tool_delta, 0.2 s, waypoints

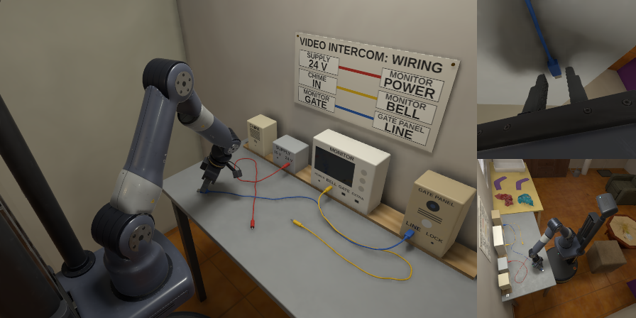R -183 733 915, -47 88 10, -20 1 -98, 29. Base. Camera 768, -5 56 82, 100 8 0

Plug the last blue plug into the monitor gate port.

R504499514500500500500 B500500500
